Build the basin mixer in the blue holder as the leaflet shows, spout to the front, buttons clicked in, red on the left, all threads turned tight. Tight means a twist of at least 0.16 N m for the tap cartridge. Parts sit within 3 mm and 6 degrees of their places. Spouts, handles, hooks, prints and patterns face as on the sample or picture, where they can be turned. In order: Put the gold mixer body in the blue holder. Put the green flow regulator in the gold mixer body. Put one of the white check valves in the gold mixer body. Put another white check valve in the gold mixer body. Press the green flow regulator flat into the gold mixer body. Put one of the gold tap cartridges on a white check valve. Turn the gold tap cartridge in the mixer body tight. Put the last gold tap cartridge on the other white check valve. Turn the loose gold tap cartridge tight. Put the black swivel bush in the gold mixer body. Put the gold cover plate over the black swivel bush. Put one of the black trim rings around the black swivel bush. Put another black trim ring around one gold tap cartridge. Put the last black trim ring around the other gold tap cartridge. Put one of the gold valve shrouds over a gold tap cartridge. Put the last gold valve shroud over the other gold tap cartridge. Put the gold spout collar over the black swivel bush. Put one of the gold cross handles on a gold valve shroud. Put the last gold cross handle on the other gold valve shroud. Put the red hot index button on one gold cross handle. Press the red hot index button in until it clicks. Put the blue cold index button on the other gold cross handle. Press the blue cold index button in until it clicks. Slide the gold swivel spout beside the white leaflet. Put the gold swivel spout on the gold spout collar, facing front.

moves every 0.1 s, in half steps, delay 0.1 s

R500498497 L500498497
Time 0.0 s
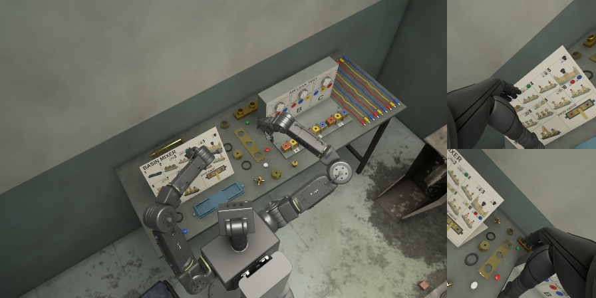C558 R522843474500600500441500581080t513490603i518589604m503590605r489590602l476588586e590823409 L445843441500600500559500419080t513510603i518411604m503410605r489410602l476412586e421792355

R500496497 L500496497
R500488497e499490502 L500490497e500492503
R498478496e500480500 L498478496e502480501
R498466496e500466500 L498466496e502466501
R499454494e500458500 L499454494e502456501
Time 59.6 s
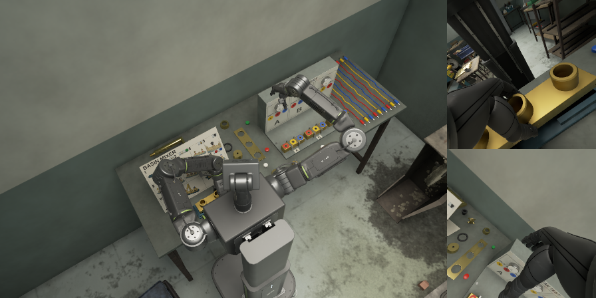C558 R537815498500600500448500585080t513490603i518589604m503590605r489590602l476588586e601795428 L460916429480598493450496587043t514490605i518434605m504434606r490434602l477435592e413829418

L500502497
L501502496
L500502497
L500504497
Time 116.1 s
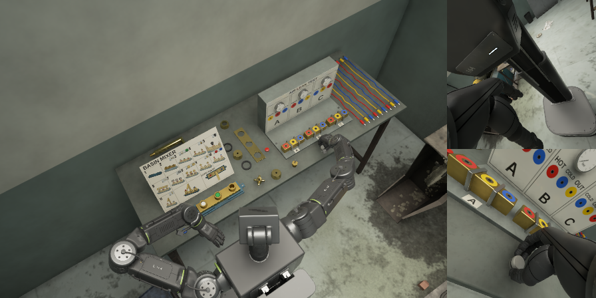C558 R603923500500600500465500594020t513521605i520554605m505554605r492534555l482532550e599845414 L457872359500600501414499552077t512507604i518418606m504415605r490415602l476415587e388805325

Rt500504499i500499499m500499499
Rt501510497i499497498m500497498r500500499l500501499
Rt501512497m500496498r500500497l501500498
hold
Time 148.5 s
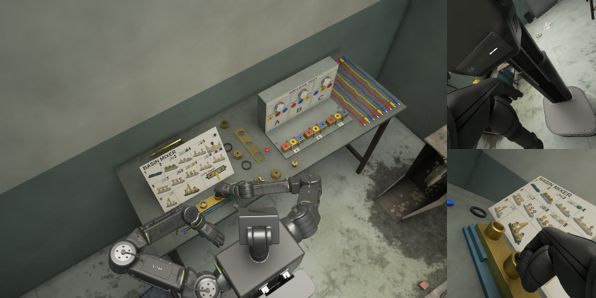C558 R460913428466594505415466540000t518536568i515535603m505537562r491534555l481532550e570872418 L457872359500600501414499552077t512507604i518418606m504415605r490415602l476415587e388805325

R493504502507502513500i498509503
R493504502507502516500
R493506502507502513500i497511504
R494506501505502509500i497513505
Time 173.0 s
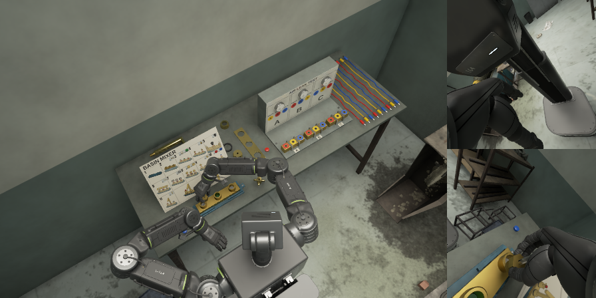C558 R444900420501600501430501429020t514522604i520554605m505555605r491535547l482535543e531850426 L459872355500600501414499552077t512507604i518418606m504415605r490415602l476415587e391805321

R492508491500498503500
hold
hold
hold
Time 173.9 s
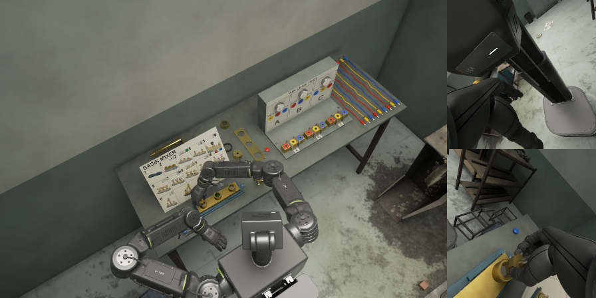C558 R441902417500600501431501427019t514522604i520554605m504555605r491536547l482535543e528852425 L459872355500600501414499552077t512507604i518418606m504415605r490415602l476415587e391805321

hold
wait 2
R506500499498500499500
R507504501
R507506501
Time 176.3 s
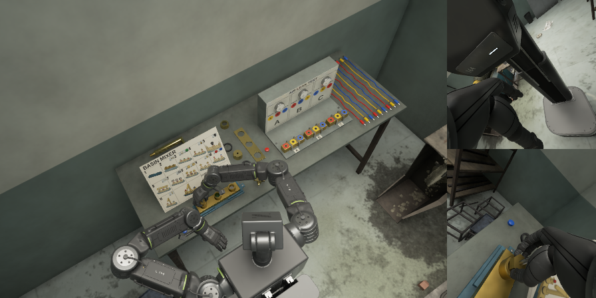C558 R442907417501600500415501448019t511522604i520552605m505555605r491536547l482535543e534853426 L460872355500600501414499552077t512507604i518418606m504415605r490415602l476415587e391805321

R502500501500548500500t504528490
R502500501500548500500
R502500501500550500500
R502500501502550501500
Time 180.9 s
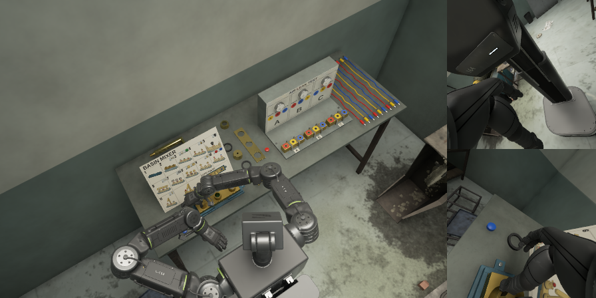C558 R430909412500600499403500477061t517502605i520576605m505576605r492534556l482533550e526854423 L460872355500600501414499552077t512507604i518418606m504415605r490415602l476415587e391805321

R509500517500458500500t490499499
R519500518500458500500t490496499
R527500514500460500500t492492498
R535500507500460500500t496490499
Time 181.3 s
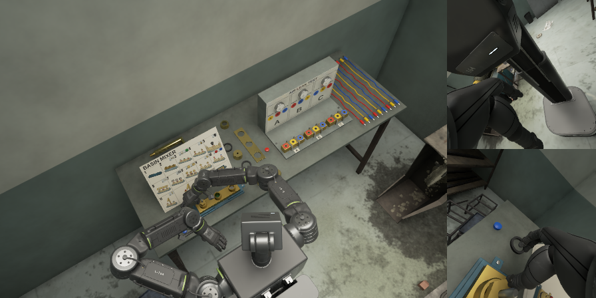C558 R430908415500600500412500452053t511510605i520576605m505576605r492534556l482533550e522854422 L459873355500600501414499552077t512507604i518418606m504415605r490415602l476415587e391805321

R538500500500460500500t500491499e502500501
R539500493500460500500t503492500e503498502
R537498486500460500500t505495500
R532498479500468500500t505500501
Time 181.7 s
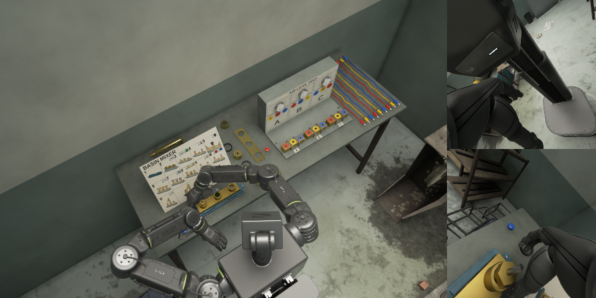C558 R435909416500600500424500435061t506502603i520576605m505576605r492534556l482533550e523855422 L459872355500600501414499552077t512507604i518418606m504415605r490415602l476415587e391805321

R526498477500480500500t504503501
R517500475t503504501
R511498473t503506501
R501498473t502506500
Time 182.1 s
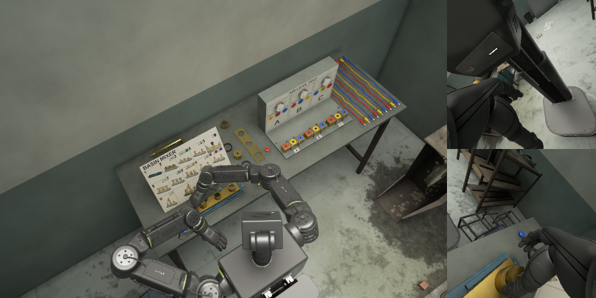C558 R440909412500600500437500422064t512499604i520576605m505576605r492534556l482533550e525855423 L459872355500600501414499552077t512507604i518418606m504415605r490415602l476415587e391805321

R496498473
R486498476t501505500
R482498481t499505500
R476498488t498504500
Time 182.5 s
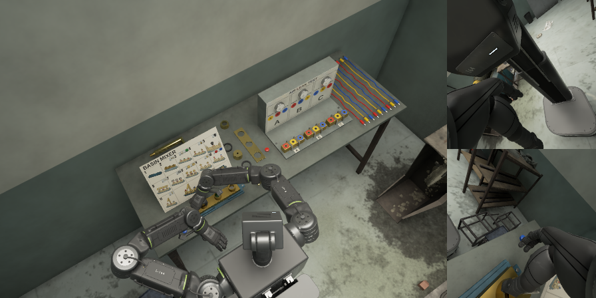C558 R440909409500600500437500422062t515501604i520576605m505576605r492534556l482533550e525856422 L460872355500600501414499552077t512507604i518418606m504415605r490415602l476415587e391805321

R475500496t497502500
R476500504
R478500511t495500500
R483500517t494499500
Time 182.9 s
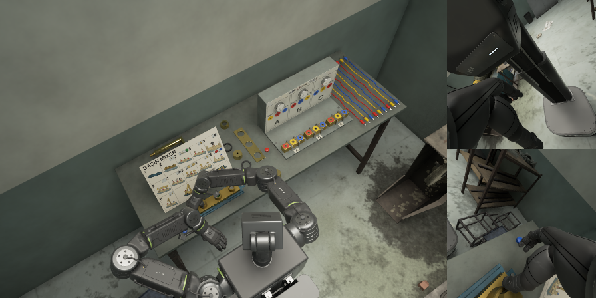C558 R435908407500600500437500422056t516507604i520576605m505576605r492534556l482533550e521856420 L460872355500600501414499552077t512507604i518418606m504415605r490415602l476415587e391805321

R487500523t493497500
R496500527t494494500
R503500528t495492500
R512498527t497491499
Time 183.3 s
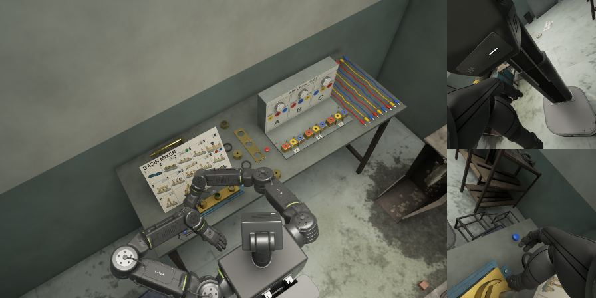C558 R432908409500600500437500422053t513510605i520576605m505576605r492534556l482533550e517855419 L459872355500600501414499552077t512507604i518418606m504415605r490415602l476415587e391805321

R520498523t500491499
R526498518t502491499
R530500511t504493499
R530500504t505495500
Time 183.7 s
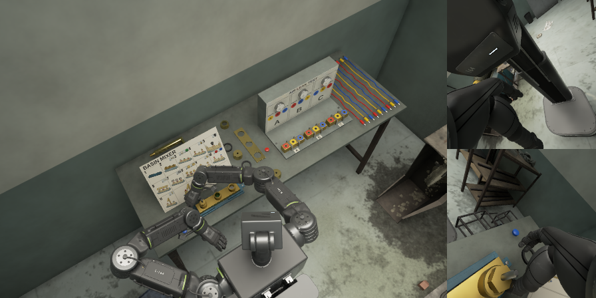C558 R434908414500600500437500422060t507503604i520576605m505576605r492534556l482533550e518855420 L459872355500600501414499552077t512507604i518418606m504415605r490415602l476415587e391805321

R529498495t506497500e524500512
R527498488t505501501e524498512
R522498482t502504501e521498509
R516500477t500505501e513500506
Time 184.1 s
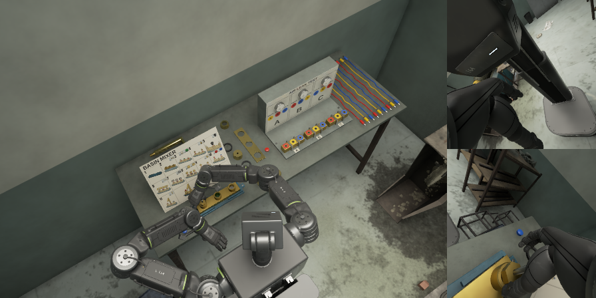C558 R438908414500600500437500422065t512498604i520576605m505576605r492534556l482533550e523855422 L460872355500600501414499552077t512507604i518418606m504415605r490415602l476415587e391805321

R508498473t500506500
R503498474t499505500
R496498473
R488498477t499504500
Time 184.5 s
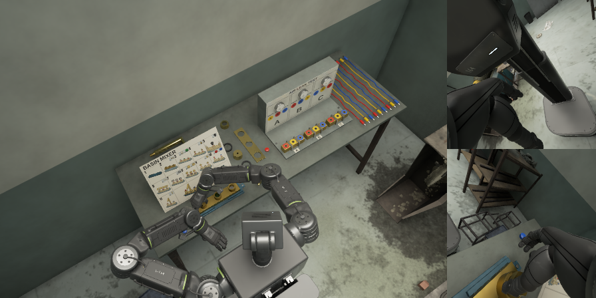C558 R440908410500600500437500422062t513501604i520576605m505576605r492534556l482533550e526855423 L460872355500600501414499552077t512507604i518418606m504415605r490415602l476415587e391805321

R481498479t499505500
R477500487
R475500493500498500500t497505500
R475498503
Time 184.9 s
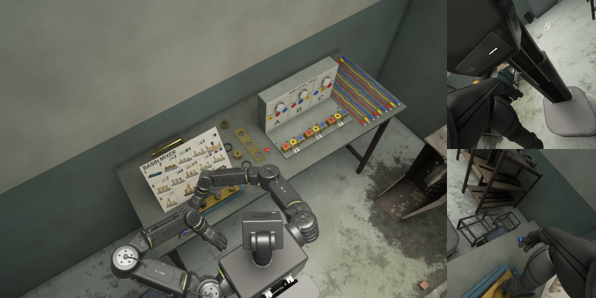C558 R438908407500600500437500423060t515503604i520576605m505576605r492534556l482533550e523855422 L460872355500600501414499552077t512507604i518418606m504415605r490415602l476415587e391805321

R477498510t495502500
R481498518
R487500523t494498500
R495500519t494496500
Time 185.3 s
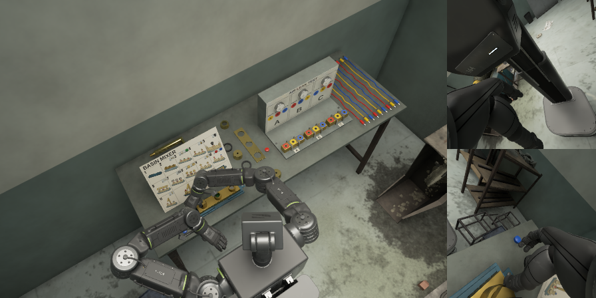C558 R433908408500600500437500422054t515509605i520576605m505576605r492534556l482533550e518855419 L459872355500600501414499552077t512507604i518418606m504415605r490415602l476415587e391805321

R500500513t495494500
Rt497492499
Rt499492499
Rt501492499
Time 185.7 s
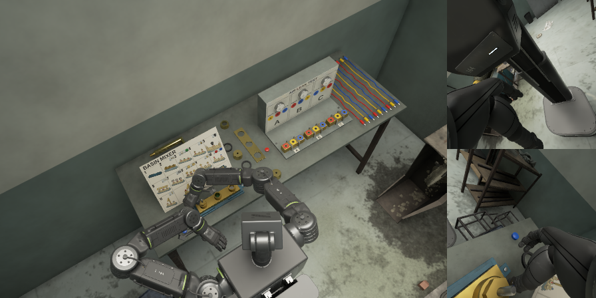C558 R432908410500600500437500422055t509508605i520576605m505576605r492534556l482533550e517855419 L459872355500600501414499552077t512507604i518418606m504415605r490415602l476415587e391805321

Rt502492499
Rt503492500
Rt504492500
R507498501t505492500
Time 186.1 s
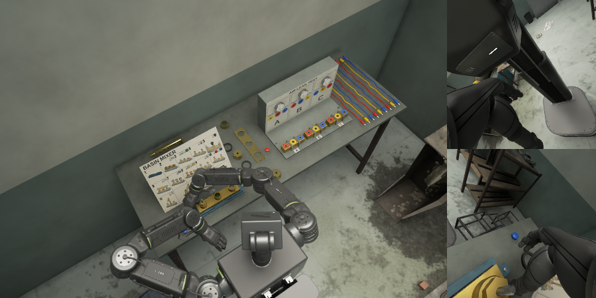C558 R431909410500600500438500422058t508505604i520576605m505576605r492534556l482533550e517855419 L459872355500600501414499552077t512507604i518418606m504415605r490415602l476415587e391804321

R508498509t506493499
R512498517t507493499
R515498522
R522500520t506493499
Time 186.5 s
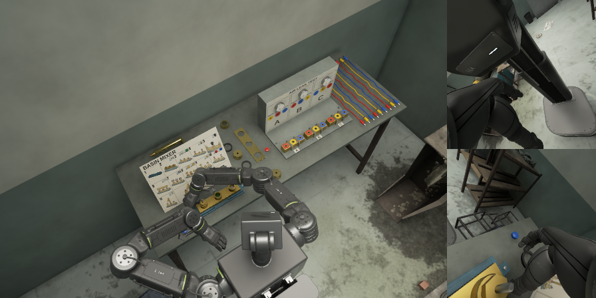C558 R432908411500600500438500422059t510504604i520576605m505576605r492534556l482533550e517855419 L459872355500600501414499552077t512507604i518418606m504415605r490415602l476415587e391804321

R526500516t506494499
R529498508
R533498501t506498500
R532498492t506500500
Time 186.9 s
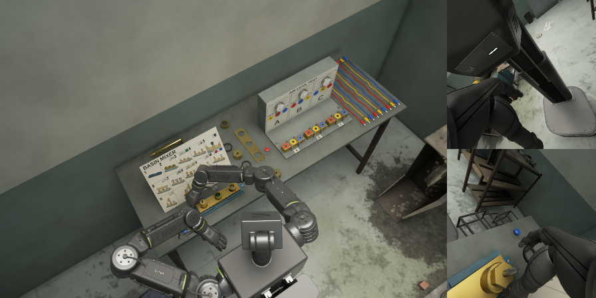C558 R435909415500600500438500422065t512498603i520576605m505576605r492534556l482533550e519855420 L459872355500600501414499552077t512507604i518418606m504415605r490415602l476415587e391804321

R527498486t505502501
R521498481t504504501
R513498477t500505501e513498506
R507500475t496504500e507498503
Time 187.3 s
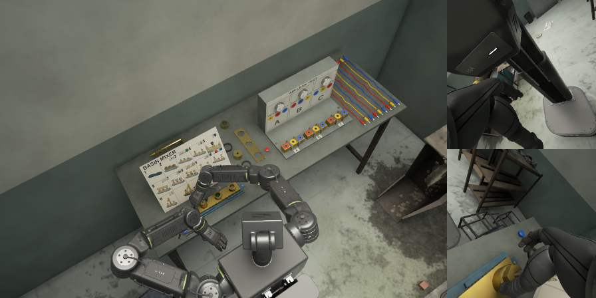C558 R439908413500600500438500422064t517499604i520576605m505576605r492534556l482533550e524856422 L460872355500600501414499552077t512507604i518418606m504415605r490415602l476415587e391804321

R500500474e497498500
R494498475t496504500
R486498476t496506501
R481498479
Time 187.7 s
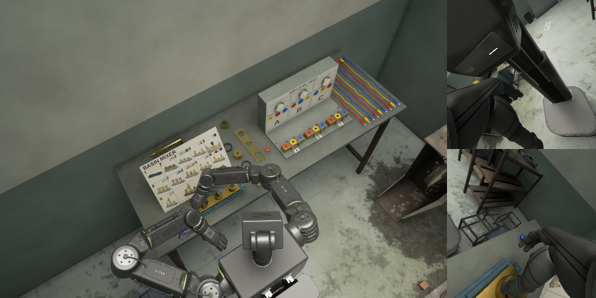C558 R440909409500600500437500422064t515499604i520576605m505576605r492534556l482533550e525855422 L460872355500600501414499552077t512507604i518418606m504415605r490415602l476415587e391805321

R474498487t496507501
R473498496t495506500
R475498506
R476500511t494502499
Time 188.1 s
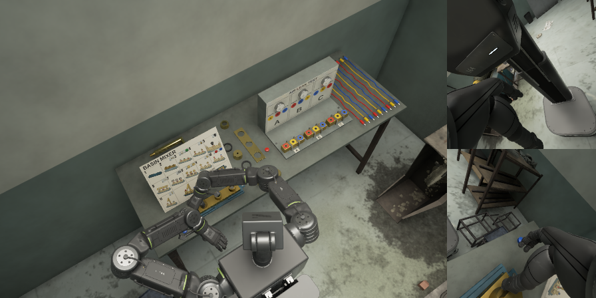C558 R436908407500600500437500422058t515505605i520576605m505576605r492534556l482533550e521855421 L460872355500600501414499552077t512507604i518418606m504415605r490415602l476415587e391805321

R476500517t494499499
R477500522
R485498534t497496500
R499498543t502496500
